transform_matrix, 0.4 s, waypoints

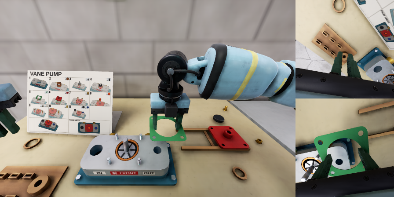R 509 -66 133, 1 -1 -100, 1 -100 1, 68. L 441 386 185, 1 0 -100, 50 -87 0, 14. Base. Camera 235 0 409, 86 0 -51, 0 -100 0
right matrix: 1.000 0.006 0.009 0.509 0.006 -1.000 -0.008 -0.066 0.009 0.008 -1.000 0.133; gripper: 0.068
left matrix: 0.867 0.498 0.006 0.441 0.498 -0.867 0.002 0.386 0.006 0.001 -1.000 0.185; gripper: 0.014
base: 0.000 0.000 0.000

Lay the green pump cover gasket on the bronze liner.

right matrix: 1.000 0.004 0.004 0.479 0.004 -1.000 -0.008 0.018 0.004 0.008 -1.000 0.159; gripper: 0.076
left matrix: 0.867 0.498 -0.005 0.441 0.498 -0.867 -0.001 0.386 -0.005 -0.001 -1.000 0.186
